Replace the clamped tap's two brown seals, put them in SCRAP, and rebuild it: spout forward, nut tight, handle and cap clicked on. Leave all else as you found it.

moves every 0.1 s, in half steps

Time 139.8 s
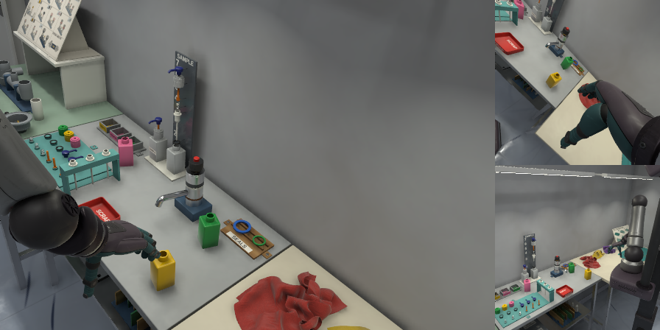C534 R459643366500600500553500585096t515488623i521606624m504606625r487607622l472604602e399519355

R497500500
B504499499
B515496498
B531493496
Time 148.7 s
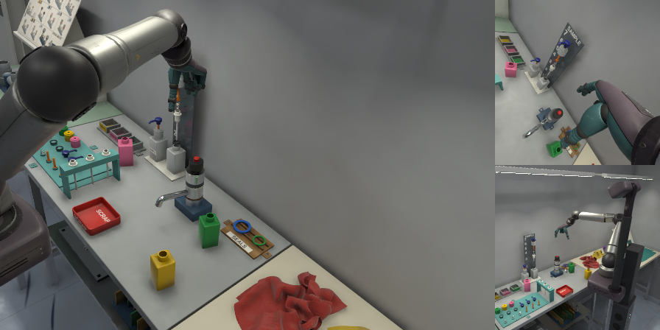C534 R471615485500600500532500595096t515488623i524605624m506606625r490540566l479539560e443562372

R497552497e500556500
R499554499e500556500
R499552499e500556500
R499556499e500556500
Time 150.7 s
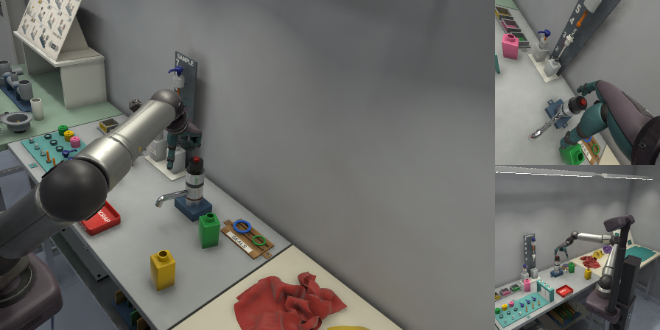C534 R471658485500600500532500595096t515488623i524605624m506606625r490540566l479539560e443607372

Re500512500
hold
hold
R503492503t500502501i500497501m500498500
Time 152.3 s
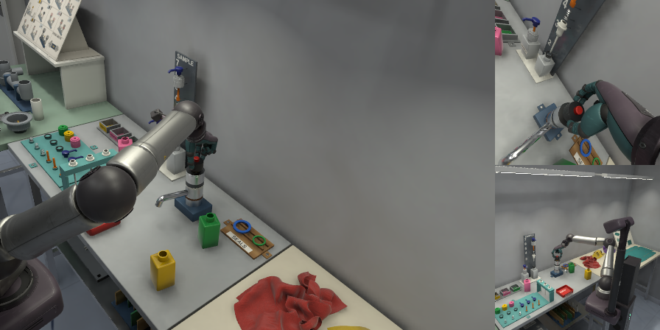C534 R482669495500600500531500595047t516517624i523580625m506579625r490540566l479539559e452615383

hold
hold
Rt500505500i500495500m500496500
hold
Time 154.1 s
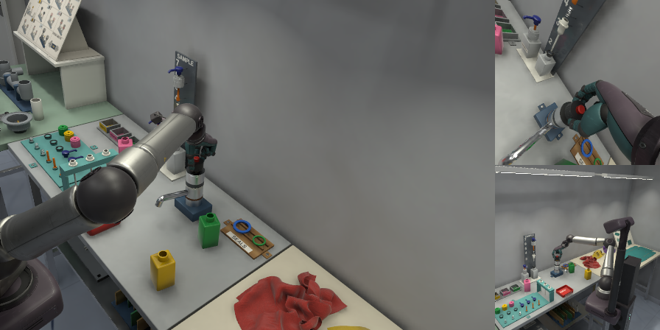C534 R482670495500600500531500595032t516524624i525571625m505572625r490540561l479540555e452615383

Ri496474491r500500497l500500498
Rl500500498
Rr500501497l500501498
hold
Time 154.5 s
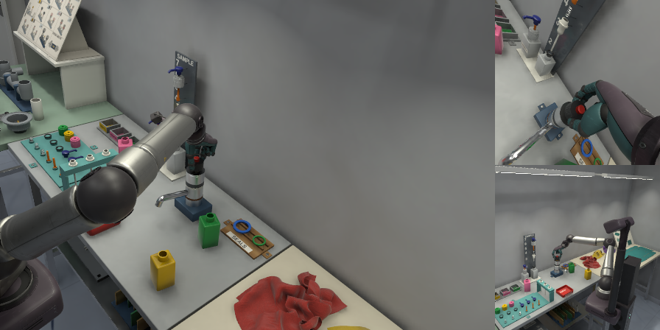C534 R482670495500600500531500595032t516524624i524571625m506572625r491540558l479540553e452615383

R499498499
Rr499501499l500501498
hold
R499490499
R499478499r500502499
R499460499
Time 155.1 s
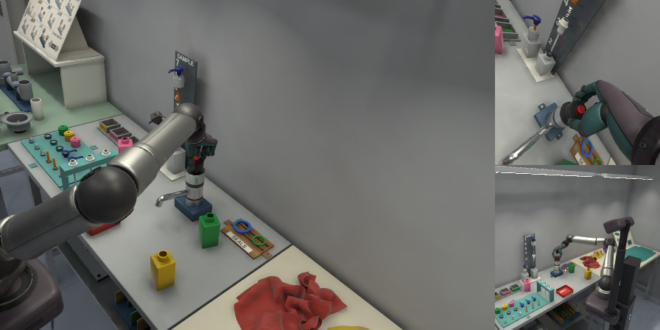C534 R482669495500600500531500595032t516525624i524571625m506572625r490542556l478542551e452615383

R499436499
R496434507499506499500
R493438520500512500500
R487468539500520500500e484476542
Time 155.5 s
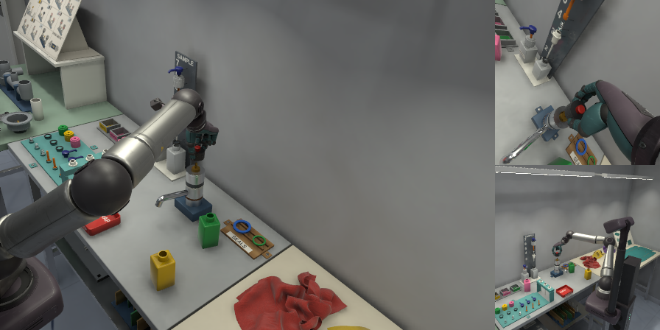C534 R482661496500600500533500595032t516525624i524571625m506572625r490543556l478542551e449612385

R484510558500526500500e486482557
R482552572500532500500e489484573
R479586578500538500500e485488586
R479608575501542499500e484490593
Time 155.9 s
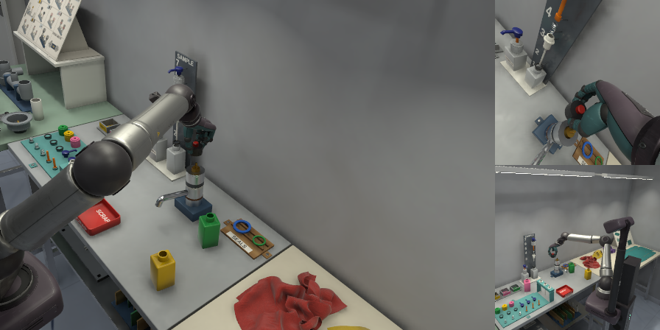C534 R479665507499600500549501587032t516525624i524571625m506572625r490543556l478542551e447609396

R481620569501544499500e485498599
R482628562501544499500e488506601
R485634553501544499500e489516603
R486636543500542497500e491524601
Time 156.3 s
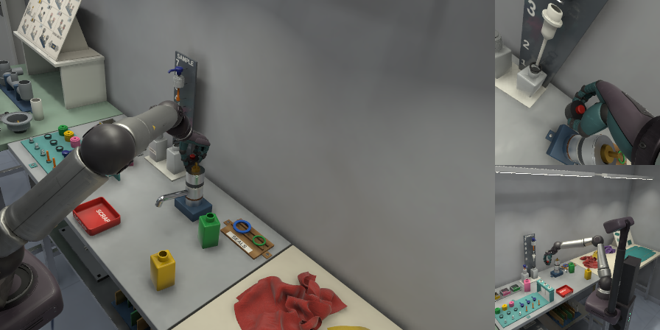C534 R477682517499600500567500575032t516525624i524571625m506572625r490543556l478542551e445610411

R489636533500542497500e493532598
R493622523500536500500
R495600512500528500500
R496572504500518500500
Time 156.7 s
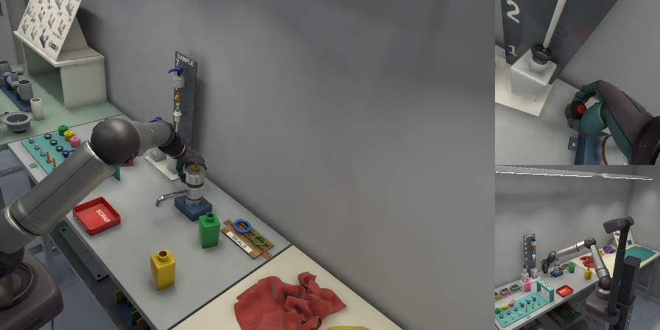C534 R475706523500600500582501557032t516525624i524571625m506572625r490543556l478542551e445615425

R497546500501510499500
R499528499t502527491i498486497m500485496
Rt500501500i500499500m500499500
Rt500498500i500502500m500502500
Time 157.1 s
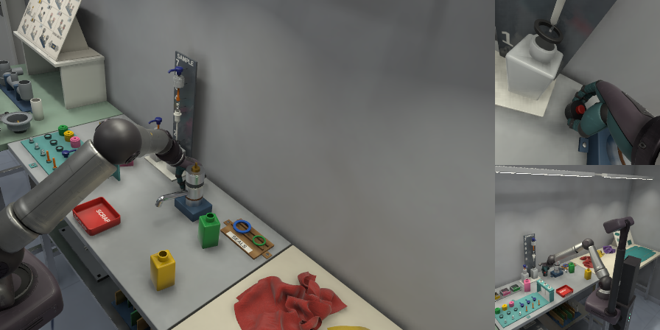C534 R475712523500600500585500553034t516523624i524572625m505573625r490543556l478542551e444616429

Rt500496500i500504500m500504500
Rt500488499i500511500m500510500r500499502l500499501
Rt500486500i499513500m501513500r500496504l500498505
Rt499492500i499506500m501506500r500499505l500499504
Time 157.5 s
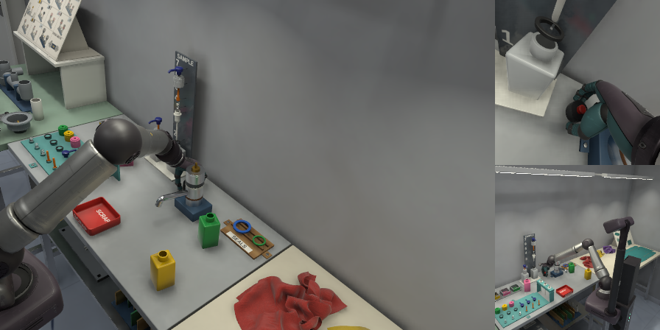C534 R475712523500600500585500553049t516516624i525579625m505580625r490543557l478541551e444617429

Rt499499500i499499500m501499500r500499503l501498504
Rm500496500r500501504l501499504
Ri500498500l501499504
Rr500501503
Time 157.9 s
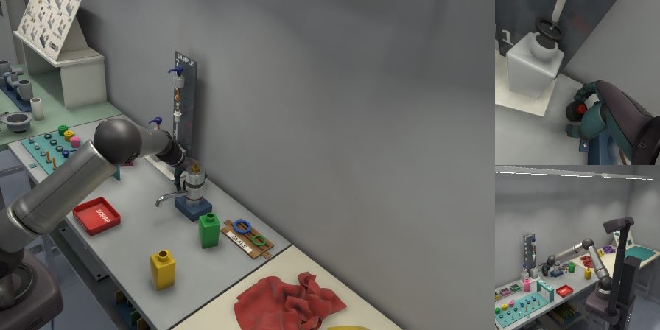C534 R475712523500600500585500553055t515512624i523581625m506582625r490541563l479539558e444617429

Rr500500502l500500502
hold
Rr500499501
Rr500499501
hold
R501498499
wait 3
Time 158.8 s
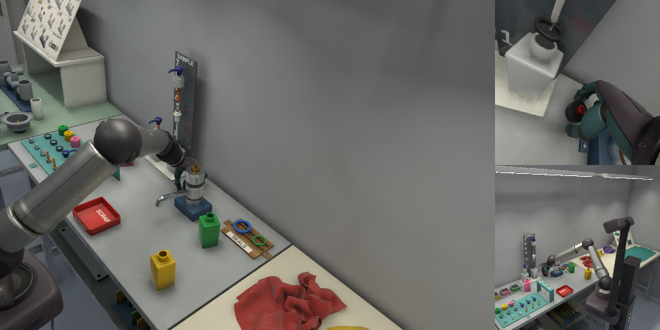C534 R475712523500600500585500553054t515512624i524581625m506582625r490540566l479539560e444617429

R501486499t500494500i500506500m500506500
R500472500t500493500i500508500m500508500
R500448500
R499430499e493480478
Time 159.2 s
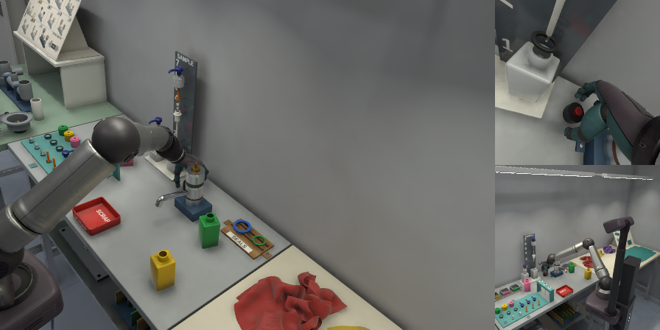C534 R475708523500600500585500553068t515505624i524589625m506589625r490540566l479539560e444615428

R501412496500492500500
R501402493500484500500
R502390486500472500500
R504384477500462500500e506476427
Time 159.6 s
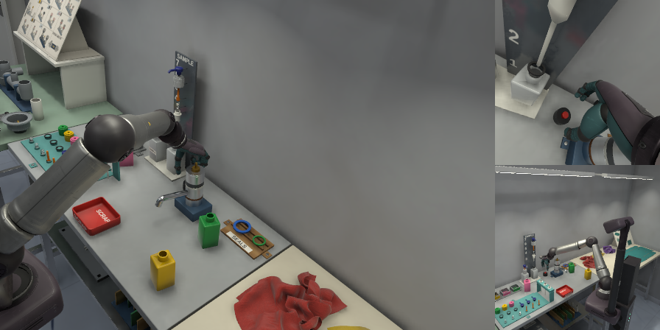C534 R476692522500600500579500561069t515505624i524589625m506589625r490540566l479539560e442611422

R509382463500454500500e513482413
R513384450500452500500e518488404
R516390434500452500500e519494400
R517398424500452500500
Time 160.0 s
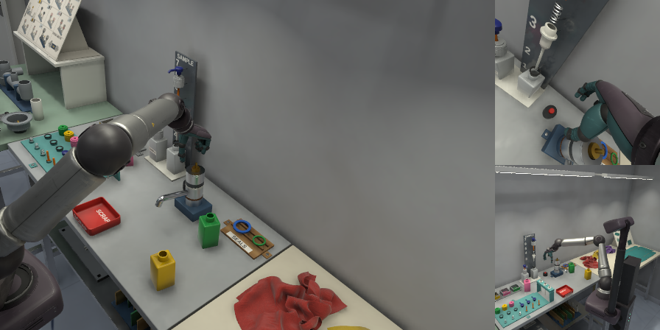C534 R477675516500600500563500577069t515505624i524589625m506589625r490540566l479539560e444608407

R522412412500450500500
R521426407500452500500
R522454412500456500500
R515484425500464500500
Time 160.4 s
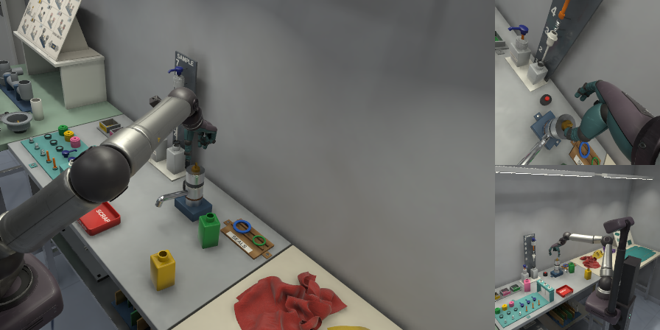C534 R481662500501600500538500592069t515505624i524589625m506589625r490540566l479539560e448610390

R511528451499476501500e527534452
R504560474e525532474
R499574492
R497574497t500507500i500495500m500495500
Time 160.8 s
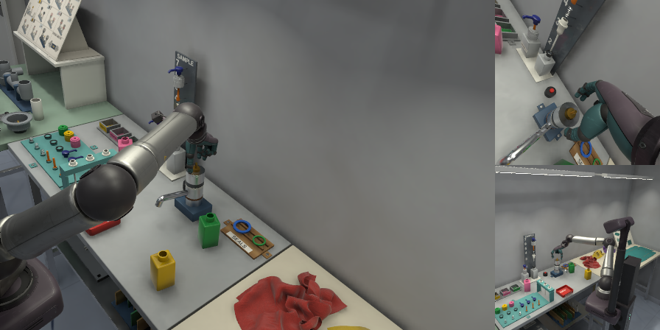C534 R482671496500600500531500595069t515505624i524589625m506589625r490540566l479539560e452615384

R499560499
R499548499t500507500i500495500m500495500
R499528499t500505500i500495500m500495500
Rt500505500i500495500m500495500
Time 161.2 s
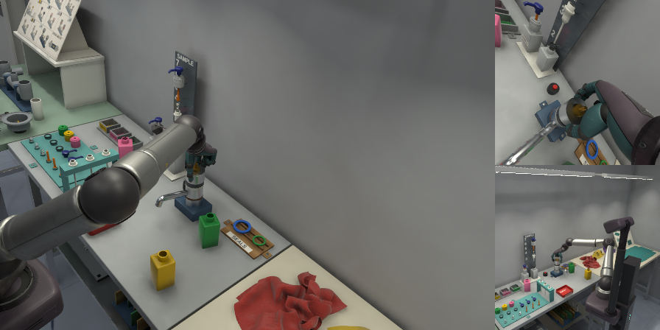C534 R482678496500600500531500595055t515512624i524582625m506583625r490540566l479539560e453616384

Rt500500501i500495500m500495500
Ri500501500m500495500
Rt500504500i500499500m500499500
Rt501512499i500497500m500498500r500500498l500500498
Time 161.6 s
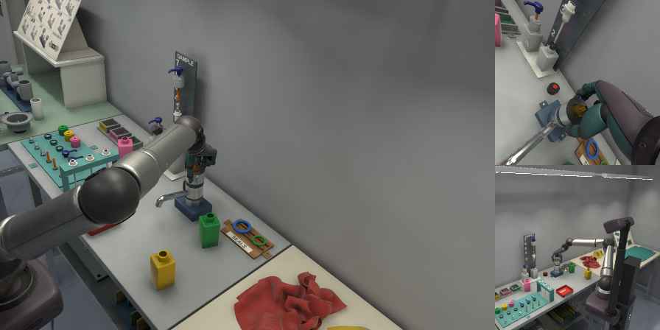C534 R482679496500600500531500595054t515511625i524581625m506580625r490540566l479539560e453616384

Rt501517498i499493500m500496499r500500497l501500497
Ri499493499m500494498
Rt501515498i499491499m500492498r500500497l501501497
Rr500500497
R499492499l500500498
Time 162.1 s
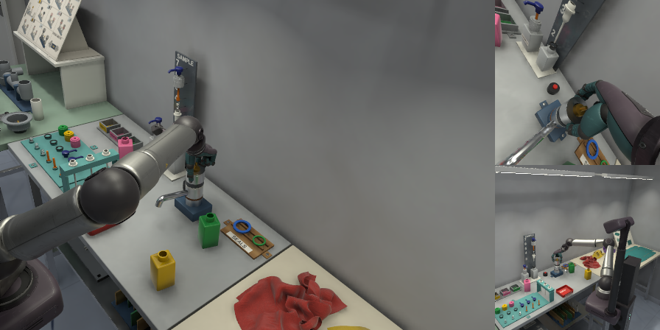C534 R482679496500600500531500595051t515514624i523581625m506580625r490540561l479540555e453616384

R499480499r500500497l500500498
R499460499
R499442499r500501497l500501498e493490499
R499428499e492488501
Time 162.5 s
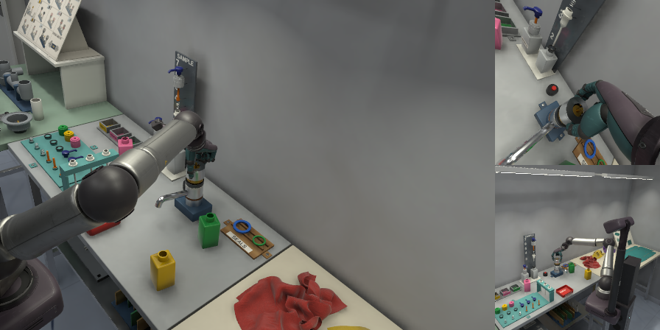C534 R482674496500600500531500595051t515514624i523581625m506580625r491540558l479540553e452615384

R499422499e490488502
R497424495r499501499l500501499e487486499
R494430486500498500500
R485452463500494500500
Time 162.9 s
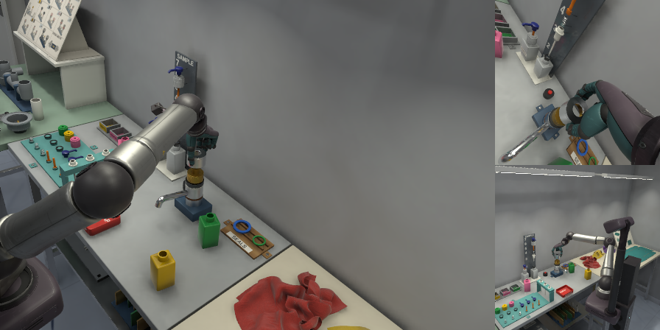C534 R482663495500600500531500595051t515514624i523581625m506580625r490542557l478541552e450613383

R476480433500488500500r500501499l500501499
R466514406500486500500
R461540388500482500500e480520386
R456560381500482500500e481534379
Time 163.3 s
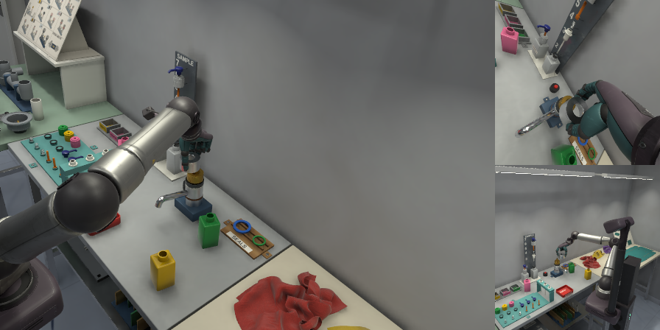C534 R478662482500600500524500597051t515514624i523581625m506580625r490543556l478542551e447613371

R457574382500480500500
R458584388500480500500
R461594393499480501500
R463602403499480501500
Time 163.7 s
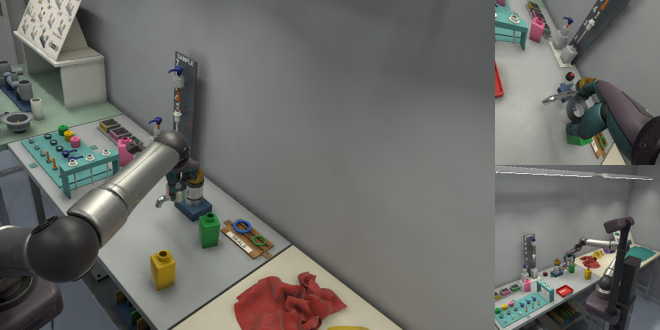C534 R471675464501600500513500599051t515514624i523581625m506580625r490543556l478542551e444620352

R466612411499480501500
R471620427500480500500e499578429
R478626443500480500500
R485618463500484500500
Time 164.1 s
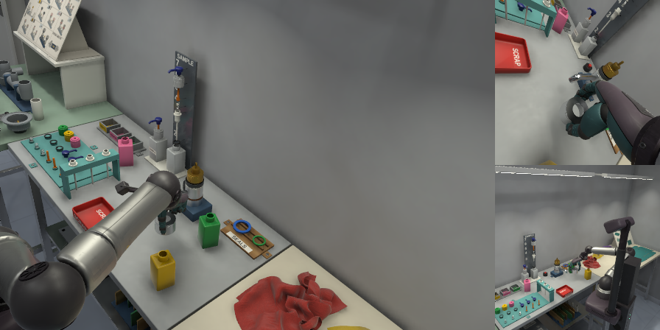C534 R467694451500600500502500600051t515514624i523581625m506580625r490543556l478542551e443632340

R490598481500488500500
R494572492
R497548497
R499528499t500508500i500496500m500496500
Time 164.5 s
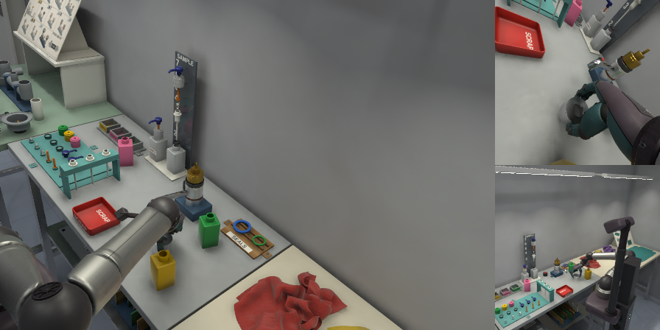C534 R466708448500600500497500600051t515514624i523581625m506580625r490543556l478542551e445639338

Rt499500500i500499500m500499500
Rt500498500i500502500m500502500
R497502500t500496500i500504500m500504500
Rt501493500i500508500m500508500r500499502l500499501
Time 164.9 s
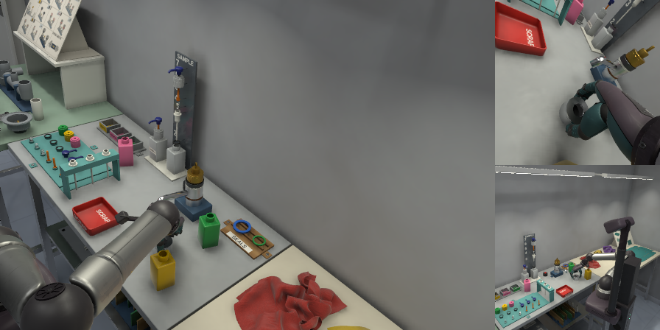C534 R466710448500600500497500600056t514511625i524583625m506582625r490543556l478542551e445639338

Ri500506500m500506500r500497503l501498505
Ri500503500r500498506l500499503
Rt500499500r500499504l501498505
Rr500500503l501499504
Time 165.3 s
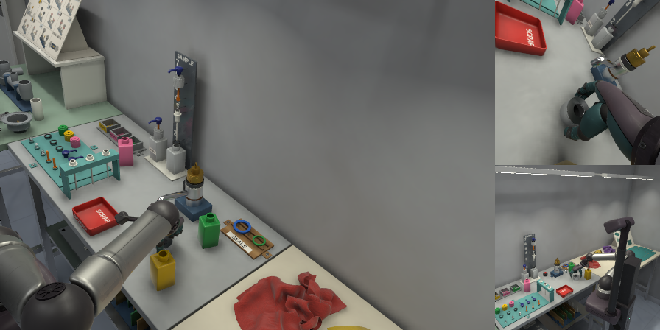C534 R466710448500600500497500600067t515506625i524588625m506588625r490540561l478540555e446639338

Rr500500502
Rr500500502l500500502
Rr500500502l500500502
Rr500500502
Rr500500502
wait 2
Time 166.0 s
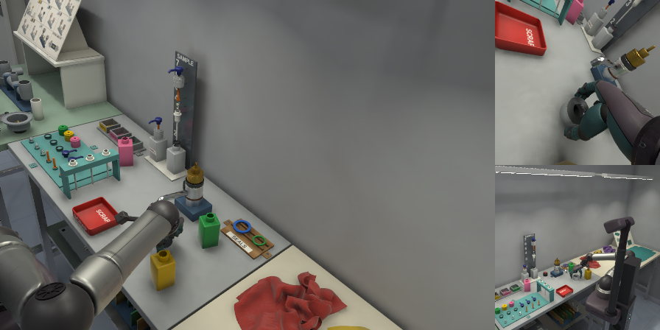C534 R466710448500600500497500600067t515506625i524588625m506588625r490540566l479539560e446639338

hold
R499500501
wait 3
R497486500
R497470500t500503500i500497500m500497500
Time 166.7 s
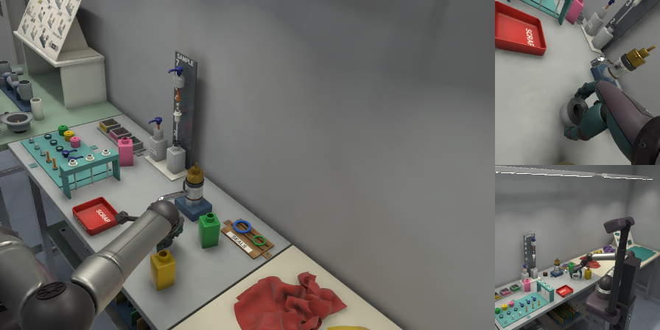C534 R466710448500600500497500600067t515506625i524588625m506588625r490540566l479539560e446639338

R499446499t500504500i500498500m500498500l500500499e488490495
R500430500500502500500t500503500i500497500m500497500l501500500
R500422503500514500500t500505500i500497500m500497500l500500499
R500422506500526500500t500499500i500500499m500499500l500499500
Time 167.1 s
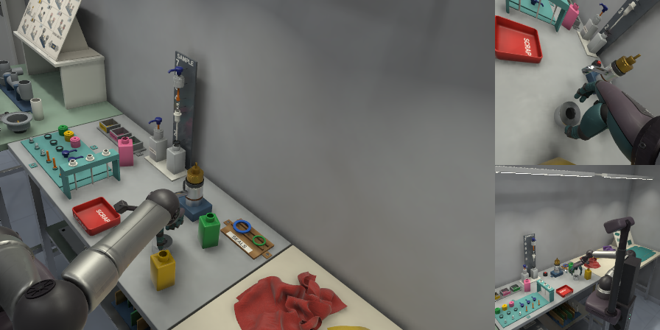C534 R466702448500600500497500600061t515509625i524586625m506585625r490540566l479539559e443636338

R501426511500538500500t500499500i500499500
R504430520500546500500i500501500
R507432528500550500500
R509436532500550500500l500501500e446402551
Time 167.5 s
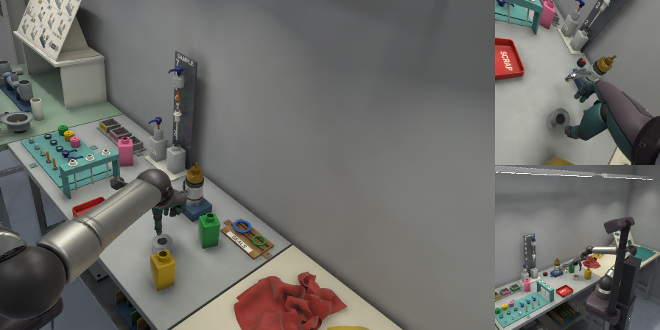C534 R467689451500600500522500598061t515509625i524585625m506585625r490540566l478538559e435621342

R512438538500550500500
R514442542500550500500
R516446546500550500500
R516448549501550499500
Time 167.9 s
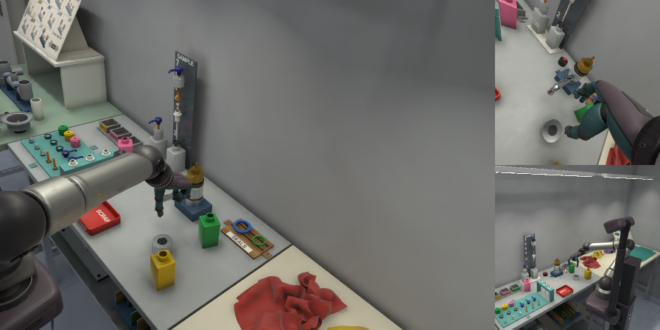C534 R469679457500600499548501588061t515509625i524585625m506585625r490540566l478539559e426605353

R516450551501548499500
R516452554500548500500
R518456556500550500500
R519458557500550500500
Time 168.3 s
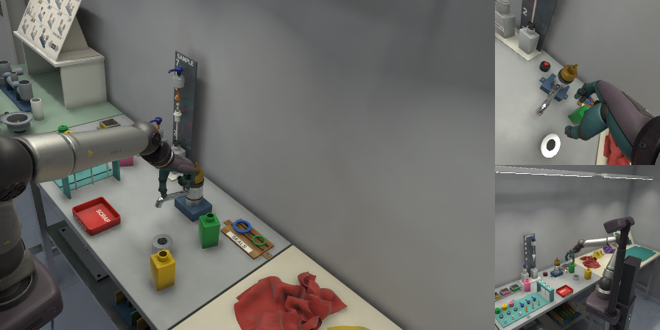C534 R472671466499600499570501571061t515509625i524585625m506585625r490540566l478539559e416593369

R519460557501550499500e466466598
R521460558501550499500e487480587
R522464560501550499500e509492577
R521466561501550499500e529504573
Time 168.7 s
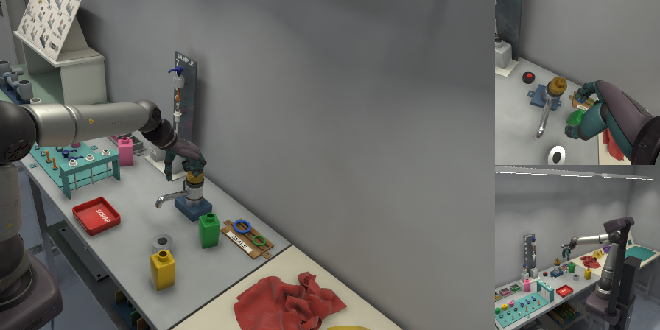C534 R475665476499600500588501548061t515509625i524585625m506585625r490540566l478539559e413589384

R521470561500550497500
R521474564499550499500
R522480565499550499500
R522488565500550500500
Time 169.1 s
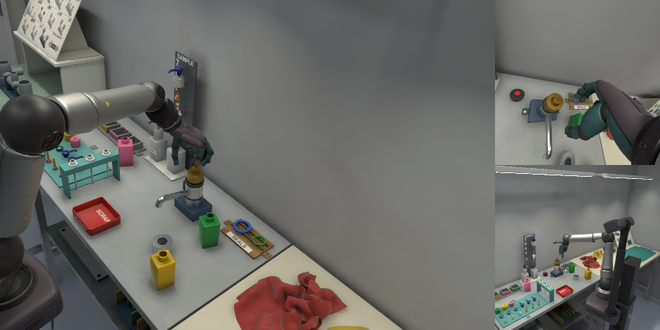C534 R479661486500600500598500522061t515509625i524585625m506585625r490540566l478539559e421592396

R519504560501548499500
R514522550501544499500
R509552532500530500500e540532557
R505574515e535528536
